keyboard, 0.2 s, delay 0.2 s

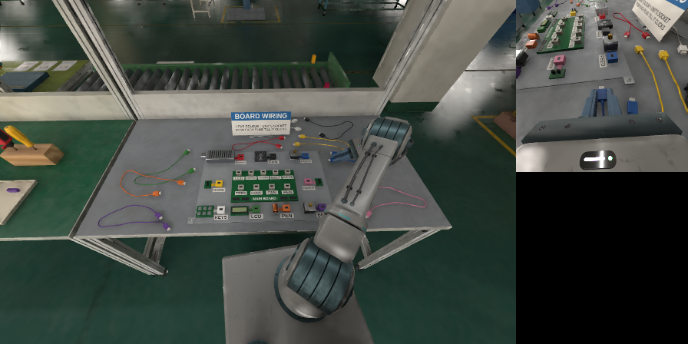R 354 678 599, -84 54 1, 1 0 100, 16. Base. Camera 709, 0 79 61, 100 0 0

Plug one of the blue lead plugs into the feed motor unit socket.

> a2 r13 w2 i1 q5 l5 x16
